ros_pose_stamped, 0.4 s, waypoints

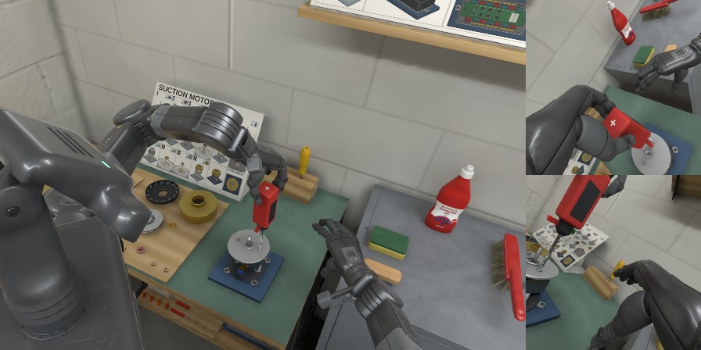R 515 162 152, 5 65 -76, 17 74 64, 96, tips 15 -12 123, 21 106 124, 4 106 125, -13 107 122, -28 104 102. L 394 253 308, 2 -1 -100, -100 -10 -2, 33, tips 29 -19 124, 21 -70 125, 6 -64 124, -10 -43 55, -22 -42 50. Base. Camera 94 -280 868, 36 67 -64, 90 -42 7
right_pose: {position: {x: 0.5151, y: 0.1620, z: 0.1523}, orientation: {x: -0.090, y: -0.934, z: -0.346, w: 0.007}}
right_gripper: {position: 0.0960}
right_thumb: {thumb_x: 0.0149, thumb_y: -0.0121, thumb_z: 0.1231}
right_index: {index_x: 0.0211, index_y: 0.1057, index_z: 0.1242}
right_middle: {middle_x: 0.0040, middle_y: 0.1063, middle_z: 0.1253}
right_ring: {ring_x: -0.0125, ring_y: 0.1067, ring_z: 0.1216}
right_little: {little_x: -0.0281, little_y: 0.1044, little_z: 0.1022}
left_pose: {position: {x: 0.3944, y: 0.2527, z: 0.3077}, orientation: {x: -0.740, y: 0.672, z: -0.008, w: 0.004}}
left_gripper: {position: 0.0330}
left_thumb: {thumb_x: 0.0295, thumb_y: -0.0187, thumb_z: 0.1236}
left_index: {index_x: 0.0215, index_y: -0.0700, index_z: 0.1254}
left_middle: {middle_x: 0.0056, middle_y: -0.0636, middle_z: 0.1237}
left_ring: {ring_x: -0.0099, ring_y: -0.0429, ring_z: 0.0554}
left_little: {little_x: -0.0220, little_y: -0.0416, little_z: 0.0505}
base: {forward: 0.0000, left: 0.0000, turn_left: 0.000}

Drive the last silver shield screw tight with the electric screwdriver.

right_pose: {position: {x: 0.5154, y: 0.1622, z: 0.1521}, orientation: {x: -0.090, y: -0.934, z: -0.346, w: 0.007}}
right_thumb: {thumb_x: 0.0149, thumb_y: -0.0120, thumb_z: 0.1231}
right_index: {index_x: 0.0211, index_y: 0.1056, index_z: 0.1243}
right_ring: {ring_x: -0.0126, ring_y: 0.1067, ring_z: 0.1216}
left_pose: {position: {x: 0.3938, y: 0.2512, z: 0.3106}, orientation: {x: -0.731, y: 0.682, z: -0.005, w: 0.002}}
left_gripper: {position: 0.0181}
left_thumb: {thumb_x: 0.0095, thumb_y: -0.0608, thumb_z: 0.1076}
left_index: {index_x: 0.0213, index_y: -0.0477, index_z: 0.1184}
left_middle: {middle_x: 0.0057, middle_y: -0.0498, middle_z: 0.1170}
left_ring: {ring_x: -0.0100, ring_y: -0.0431, ring_z: 0.0552}
left_little: {little_x: -0.0217, little_y: -0.0415, little_z: 0.0504}
base: {forward: 0.0000, left: -0.0002, turn_left: -0.001}
